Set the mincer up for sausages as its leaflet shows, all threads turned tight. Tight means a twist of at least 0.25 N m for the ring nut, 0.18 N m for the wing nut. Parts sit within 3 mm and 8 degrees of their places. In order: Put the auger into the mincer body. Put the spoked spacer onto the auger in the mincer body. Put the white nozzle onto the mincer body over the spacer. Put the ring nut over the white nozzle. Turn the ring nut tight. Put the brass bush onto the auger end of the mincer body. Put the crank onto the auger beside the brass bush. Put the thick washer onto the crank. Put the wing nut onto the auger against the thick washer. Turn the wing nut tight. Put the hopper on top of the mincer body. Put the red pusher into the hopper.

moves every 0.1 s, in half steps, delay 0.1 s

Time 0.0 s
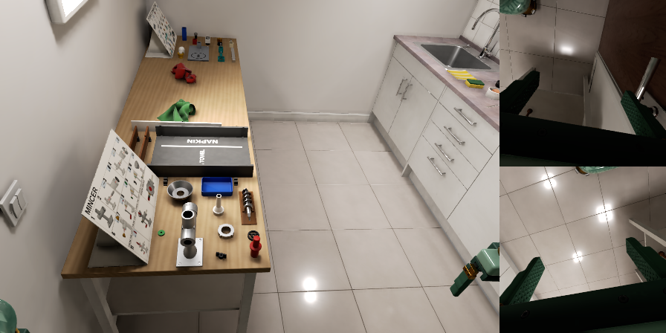C541 R642666342500600500400500498110e696629298 L417684297501600499400501498110e460631239

hold
B501499501
B502497504
B504494508
R502500500 L502498500 B507491512
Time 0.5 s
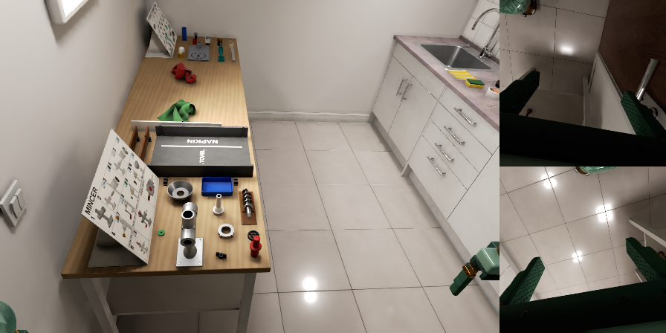C541 R642666344500600500400500497110e697629300 L417684295501600500400501497110e461631239

B510488517
B512485521
B514482525
B516479529
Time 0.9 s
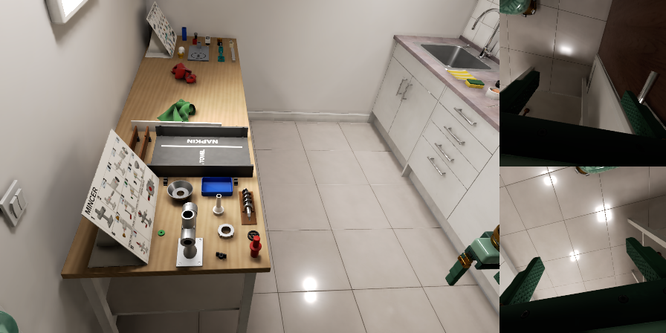C541 R642666351500600500400500492110e699629308 L420684292501600499400501492110e466631237

B519477533
B521474537
B523471540
B525469543
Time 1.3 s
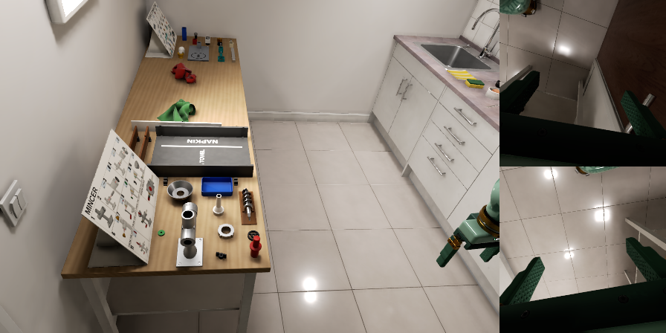C541 R641666365500600500402500482110e702629327 L427684283501600500402501482110e477631234

B527467546
B529465550
B531463553
B533461555
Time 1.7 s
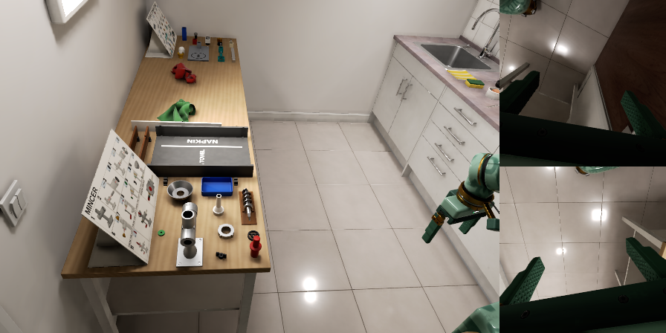C541 R638666387500600500406500466110e703629362 L439684272501600500406501466110e498631232

B534459558
B535458559
B536457561
B537456563
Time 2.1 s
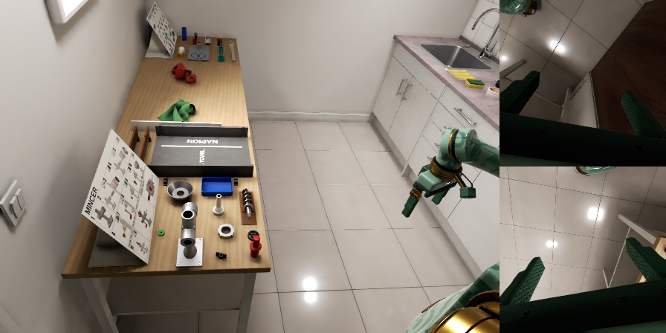C541 R630666411500600500413500450110e699629397 L454684263501600500413501450110e519631233

B538455564
B540454566
B540454567
B540453567
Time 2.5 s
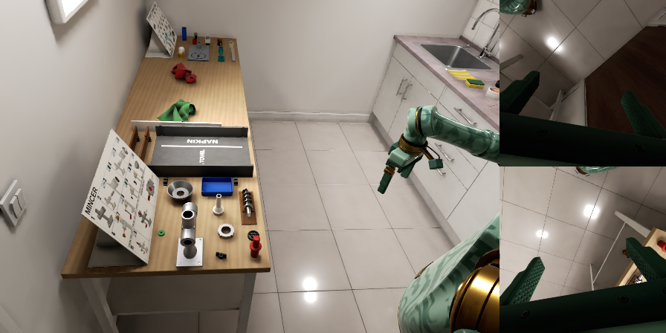C541 R618666431500600500423500436110e690629425 L470684256501600500423501436110e536631237

B540453567
B540453567
B540453568
B540453567
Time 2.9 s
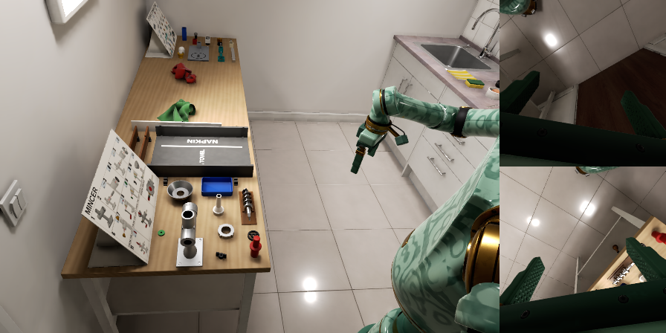C541 R601666453500600500437500422110e672629461 L490684252501600500437501422110e559631246

B539454566
B539454565
B538455564
B537456562
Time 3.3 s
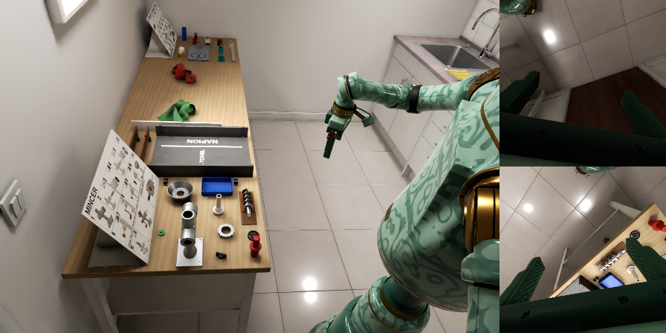C541 R579666470500600500453500412110e648629493 L510684252501600500453501412110e578631259

B536458560
B535459559
B533461556
B531462554
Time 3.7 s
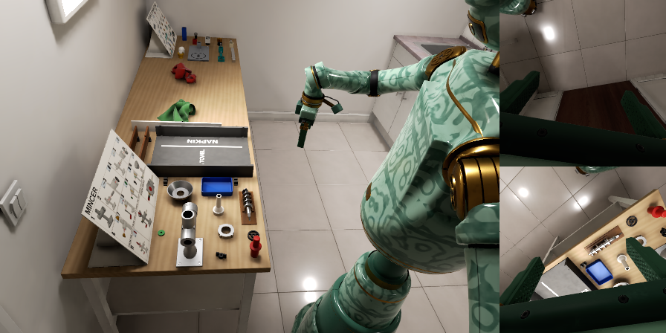C541 R557666482500600500469500405110e620629517 L527684255501600500470501405110e594631275

B530464551
B528466548
B526468545
B524470542
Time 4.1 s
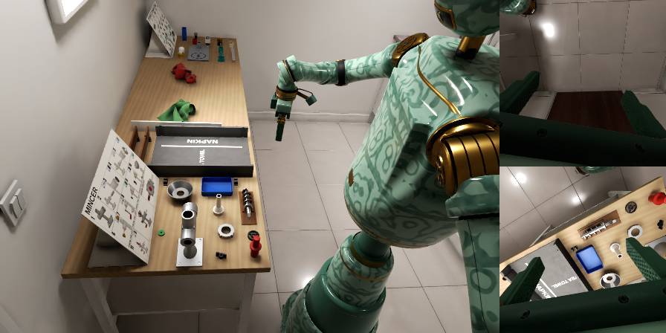C541 R537666489500600500484500401110e594629533 L542684260501600500484501401110e605631290

B522473538
B520475534
B518478531
B516480527
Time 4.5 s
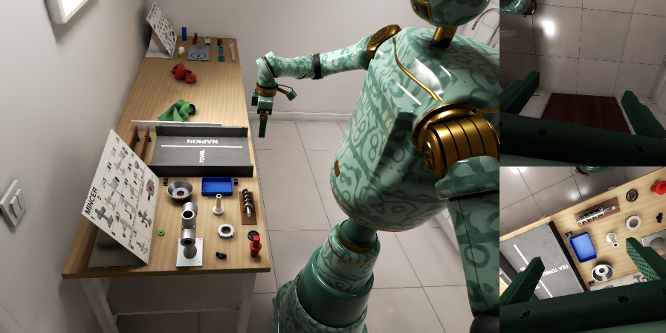C541 R521666492500600500496500400110e569629544 L553684265501600501496501400110e613631304

B513483523
B511486519
B508490515
B506493511
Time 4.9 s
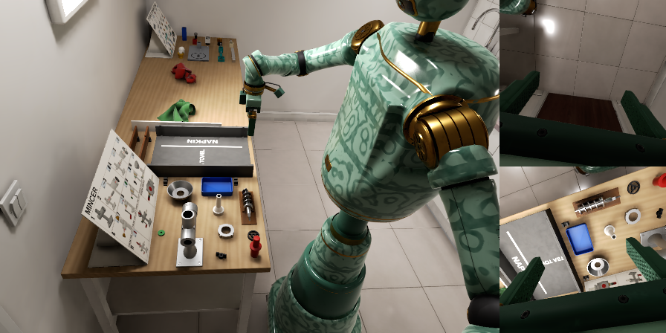C541 R512666493500600500502500400110e557629547 L558684269501600501502500400110e615631311

B503495506
hold
hold
hold
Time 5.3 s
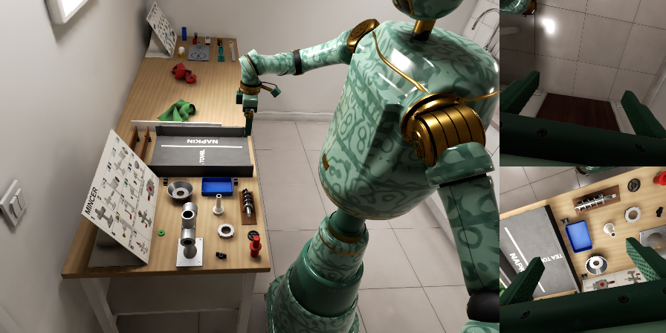C541 R511666494500600500503500400110e555629548 L559684269501600501503501400110e616631312

hold
hold
hold
hold
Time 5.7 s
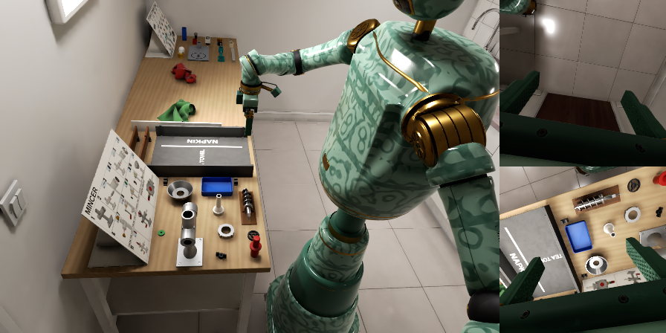C541 R511666493500600500503500400110e555629548 L559684269501600501503501400110e616631312

hold
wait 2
L498498502
L488496503498502504500
L470492503497506508500
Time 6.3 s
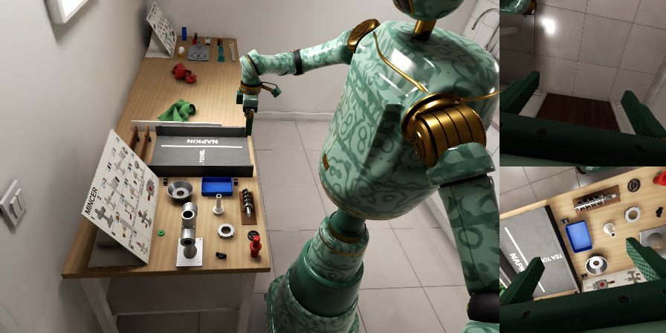C541 R511666493500600500503500400110e555629548 L558684269500600500503500400110e615631312

L449490506495510512500e485494493
L429484508493514515500e481490490
L411474513488518521500e477492490
L394466519486522527500e473492490
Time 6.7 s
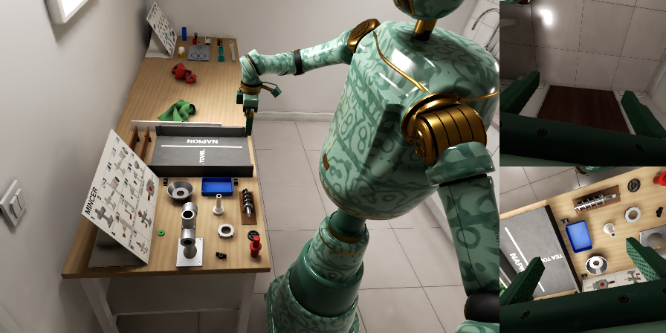C541 R511666493500600500503500400110e555629548 L548682270493600497496497400110e613630311

L379456526485528531500e469488487
L367446535483532535500e465484485
L358434544479534540500e465480485
L353422556476540544500e465478487
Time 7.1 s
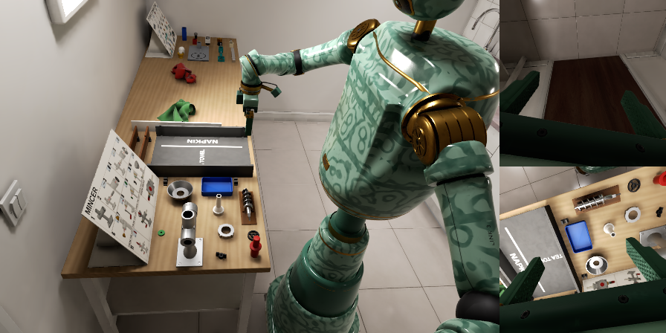C541 R511666493500600500503500400110e555629548 L524674275471595490479484404110e606628308

L354408570476544548500e463474485
L358396584474546552500e465470485
L367384599471550556500e467466485
L382376610471554556500e469460485
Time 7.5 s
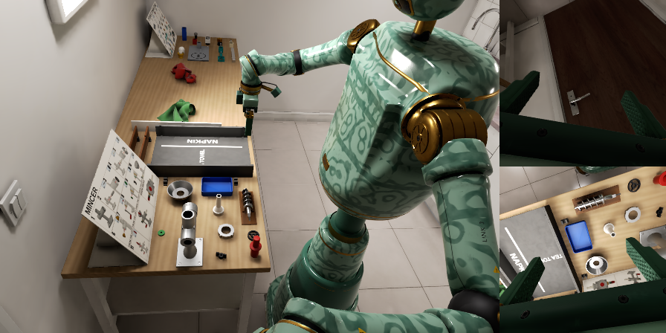C541 R511666493500600500503500400110e555629548 L490653291435575488460453421110e596620304

L399374622469556558500e471458486
L419374622465556559500e475458486
L438380613459554563500e479460488
L452384596450550564500e479464492
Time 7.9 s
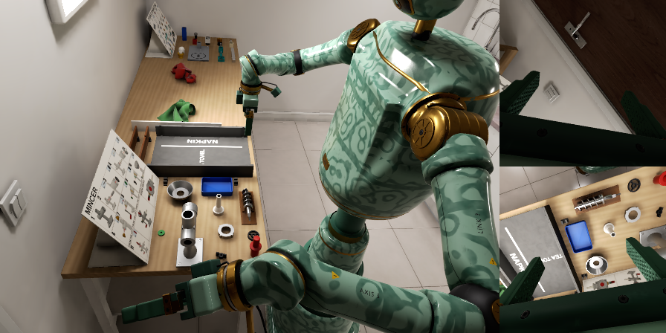C541 R511666493500600500503500400110e555629548 L471630313412546503459425448110e591613302

L463390583440546567500e476472496
L477398578434544571500e478474496
L495410582432544571500
L515422586432542569500
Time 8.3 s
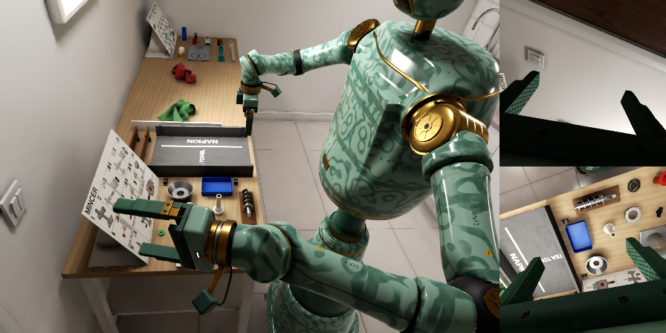C541 R511666493500600500503500400110e555629548 L462608331403507524492400496110e586607301

L533436587432542569500e484476499
L549454586434544567500e488470497
L562472579438544563500e490470497
L568490572445544558500e492474497
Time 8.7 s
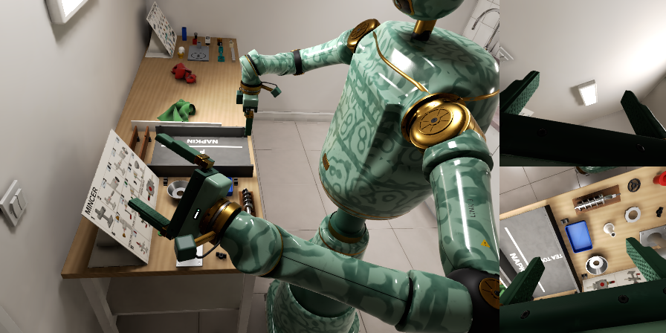C541 R511666494500600500503500400110e555629548 L469593351422481560549423540110e582600300

L573504562449542552500e494478498
L576514551456542548500e498480498
L577522537460540543500e498478498
L574526526465538537500e500482498
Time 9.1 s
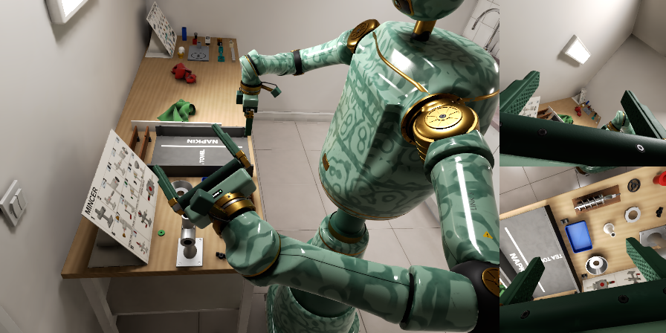C541 R511666493500600500503500400110e555629548 L482594362447481583581458542110e582597300

L571528518471536532500e496488500
L563528509476534526500e496488500
L556526503480530520500e502488498
L550522500483526517500e498492500
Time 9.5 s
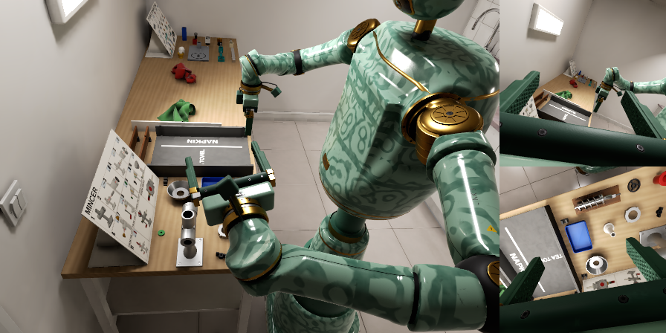C541 R511666493500600500503500400110e555629548 L497600366473491596596487525110e582593299

L542518498487522513500e498494500
L532514497491516509500e498494500
L520510498493510507500e498496500
L512504499496506504500
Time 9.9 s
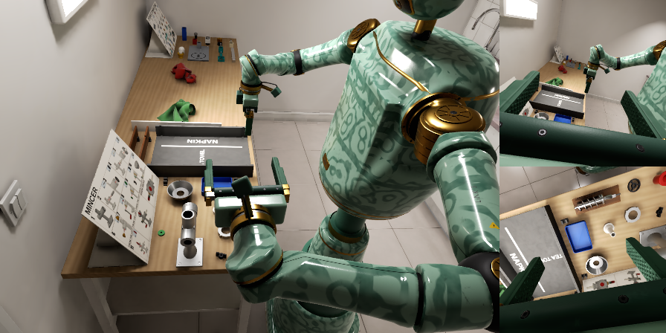C541 R511666493500600500503500400110e555629548 L506604366490499599599499510110e582591299

hold
hold
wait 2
R498500500500500502500
R494502499500498504500e500498502
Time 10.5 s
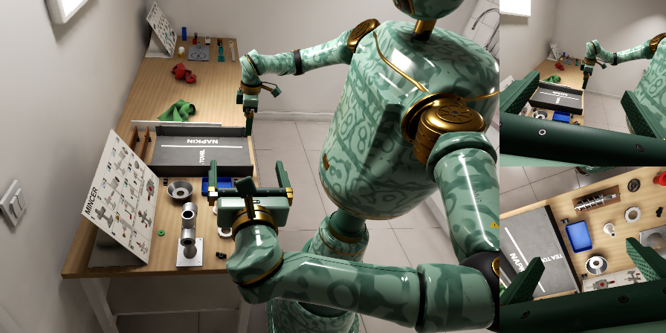C541 R511666493500600500503500400110e555629548 L507604366491500600600500509110e583591299

R488502499499498506500e500496504
R480502500499498510500e500494504
R474504500499496514500e500494504
R468504499498492518500e501494506
